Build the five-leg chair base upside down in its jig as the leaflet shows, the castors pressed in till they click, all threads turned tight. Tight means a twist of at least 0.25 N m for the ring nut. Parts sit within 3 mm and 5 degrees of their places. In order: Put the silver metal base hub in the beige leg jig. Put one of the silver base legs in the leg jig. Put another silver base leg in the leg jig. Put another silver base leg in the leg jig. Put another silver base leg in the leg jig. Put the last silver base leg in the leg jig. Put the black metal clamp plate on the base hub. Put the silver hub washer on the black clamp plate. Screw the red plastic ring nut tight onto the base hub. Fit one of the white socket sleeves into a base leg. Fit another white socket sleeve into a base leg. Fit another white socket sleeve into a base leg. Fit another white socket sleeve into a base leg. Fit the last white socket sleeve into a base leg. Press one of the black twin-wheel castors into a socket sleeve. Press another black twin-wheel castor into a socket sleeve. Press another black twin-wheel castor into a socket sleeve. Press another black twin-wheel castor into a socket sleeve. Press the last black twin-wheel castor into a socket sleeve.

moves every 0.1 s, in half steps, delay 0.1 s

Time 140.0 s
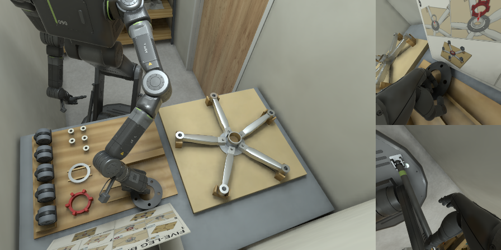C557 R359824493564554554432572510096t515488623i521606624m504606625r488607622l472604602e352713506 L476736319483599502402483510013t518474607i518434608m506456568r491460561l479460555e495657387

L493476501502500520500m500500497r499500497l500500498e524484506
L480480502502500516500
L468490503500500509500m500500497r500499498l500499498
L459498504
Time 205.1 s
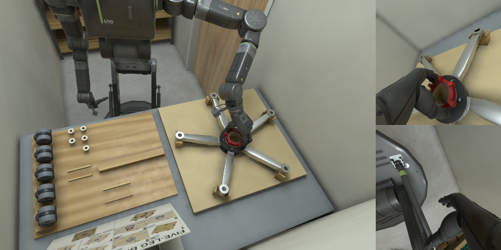C557 R393824491549554568431572492096t515488623i521606624m504606625r488607622l472604602e383713501 L578719377501600500434501575070t516498624i524413625m506413625r490458556l478459551e582642467

L498500499500558500500
L498500499500546500500
L498500499500524500500
L498500499500508500500
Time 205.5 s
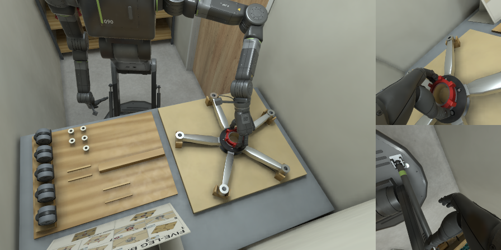C557 R393824491549554568431572492096t515488623i521606624m504606625r488607622l472604602e383713501 L578719377501600499472501596070t515498625i524412625m507413625r490457556l478458550e583641473

hold
hold
L498490499492498499500t499483500i498510500m500509499
L498480499482498496500t500494500i499503500m500503499
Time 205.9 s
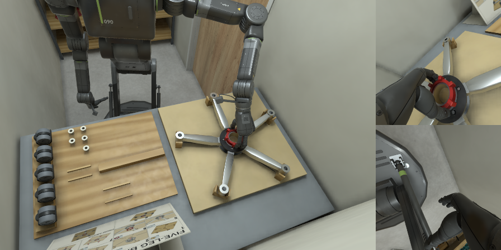C557 R393824491549554568431572492096t515488623i521606624m504606625r488607622l472604602e383713501 L578719377501600499476501597070t515498625i524413625m507413625r490457556l478458550e583641473

L498470499474500495500t500501500i500499500m500499500
L501464498469498495500t500501500
L511474500480494496500t500501500i500497500m500497500
L524494500494490499500i500497500m500497500
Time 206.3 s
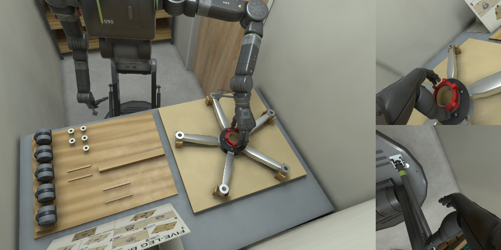C557 R393824491549554568431572492096t515488623i521606624m504606625r488607622l472604602e383713501 L578714377504598482475518595074t515501624i524412626m507412625r490457556l478458550e584639479

L535502494500486500500t500503500i500493500m500492500r500501502l500500502
L542502488502482501500r500502506l500501503
L546500481500480500500t499502500r500501504l501502506
L545498472500478500500r500503504l500501503
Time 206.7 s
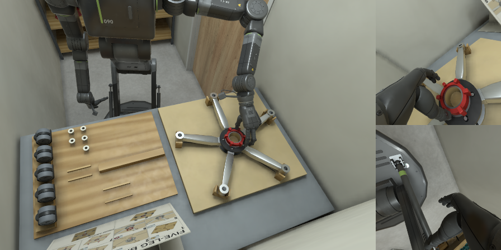C557 R393824491549554568431572492096t515488623i521606624m504606625r488607622l472604602e383713501 L586713376507598481465520591085t516505624i524405626m507404625r490459560l478459553e584640478

L538500458501474498500r500501505l501502503
L527500442501468498500l501501503e490514439
L500498435501466498500r500499503e484512426
L473498436500462500500t502497501
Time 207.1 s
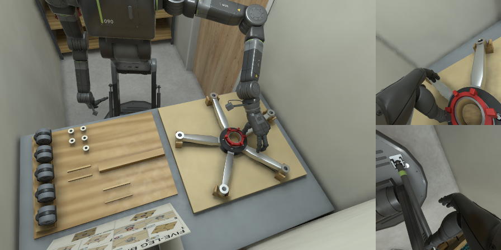C557 R393824491549554568431572492096t515488623i521606624m504606625r488607622l472604602e383713501 L594713367511598483446520582087t512506624i524404626m507404625r490460565l479461558e582642466

L445500456500460500500t506499501r500500501l500500501
L428500484500462500500t507503500
L429500517501468498500t505506500
L440502544501474498500t502509499
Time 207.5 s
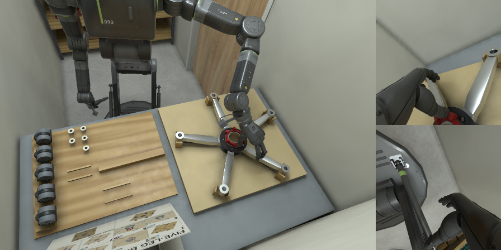C557 R393824490549554568431572492096t515488623i521606624m504606625r488607622l472604602e383713502 L584713360515598486426520565079t517498626i524404626m507404625r490460566l479461559e578646455

L460502561501484498500t499508498
L479500567500494500500t498506498
L505500568
L526500561t497503499
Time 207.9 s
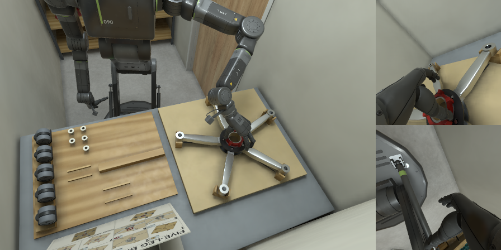C557 R393824491549554568431572492096t515488623i521606624m504606625r488607622l472604602e383713502 L577713373517598487420521557087t518506624i524404626m507404625r490460566l479461559e581645463

L546500544t496501499
L561500525
L566500498t496499500
L563500475t496498501
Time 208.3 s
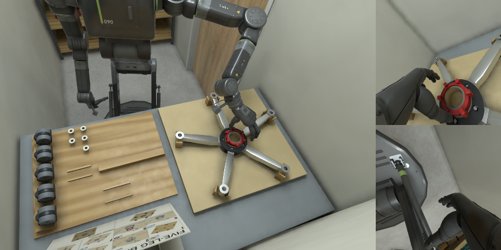C557 R393824491549554568431572492096t515488623i521606624m504606625r488607622l472604602e383713502 L586714381516598487420521557089t517508623i524404626m507404625r490460566l479461559e583643471

L548498451t497497501
L530498437t498495501e490506454
L504498430t500495501e484508441
L480498430t504496501e480510435
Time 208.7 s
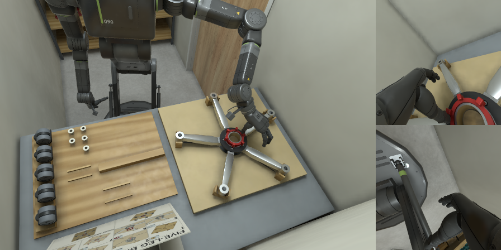C557 R393824491549554568431572492096t515488623i521606624m504606625r488607622l472604602e383713502 L597714373516598488420520557088t510507624i524404626m507404625r490460566l479461559e582643466

L454500441t506498501e480512446
L435500459t506501500
L428500486t506504500
L426500509t504507499
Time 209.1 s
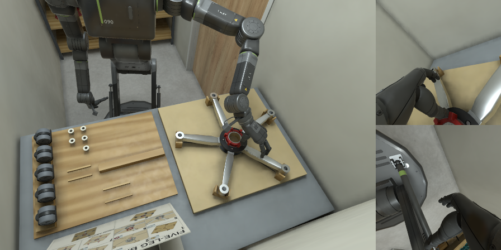C557 R393824491549554568431572492096t515488623i521606624m504606625r488607622l472604602e383713501 L588714360516598488421520557078t515497625i524404626m507404625r490460566l479461559e578646454

L436502536t501509499
L453500554t498508499
L478500565t498506499
L503500569t497504499
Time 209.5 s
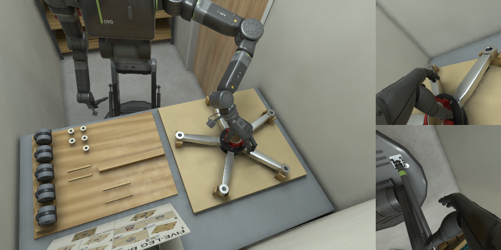C557 R393824490549554568431572492096t515488623i521606624m504606625r488607622l472604602e383713501 L577714369516598487421521557086t518505625i524404626m507404625r490460566l479461559e580646459

L527500562t497502499
L545498546t496501499
L559498524t496499499
L565500500
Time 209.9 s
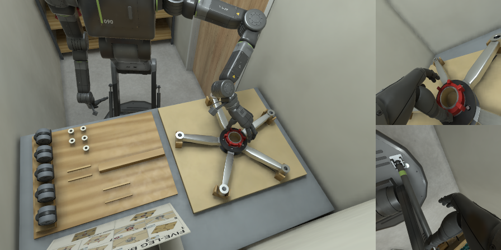C557 R393824491549554568431572492096t515488623i521606624m504606625r488607622l472604602e383713501 L584714381516598487421521557089t516508624i524404626m507404625r490460566l479461559e583643470

L563500475t497498500
L552500455t498497501
L530498437e490506454
L507498429t500496501
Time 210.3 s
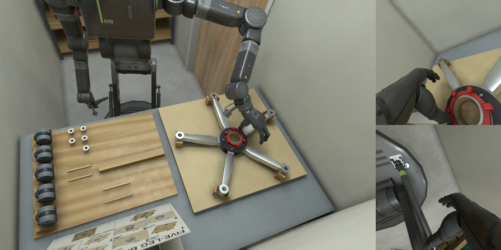C557 R393824491549554568431572492096t515488623i521606624m504606625r488607622l472604602e383713501 L595714377516598488421520557089t513508623i524404626m507404625r490460566l479461559e582643469

L480498430t503496501
L456500440t506499501
L437500459t506501500
L427500481t506504500
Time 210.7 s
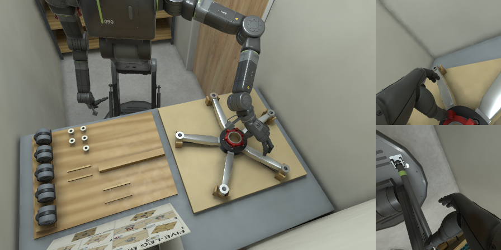C557 R393824490549554568431572492096t515488623i521606624m504606625r488607622l472604602e383713501 L594714363516598488421520557081t511500625i524404626m507404625r490460566l479461559e579645457

L427500507t504507499
L435502529t501508499
L455500544t499507499
L471498551t498506499e513488530
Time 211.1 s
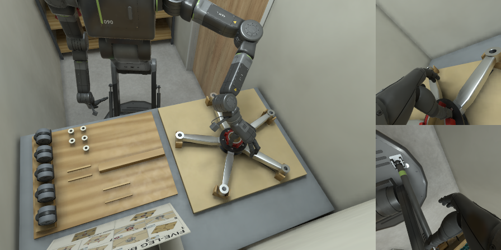C557 R393824490549554568431572492096t515488623i521606624m504606625r488607622l472604602e383713502 L580715363516598488421521557083t518502625i524404626m507404625r490460566l479461559e578647454

L489498550
L500498546t497503499
L509500539t497501499
L517500531t496501499
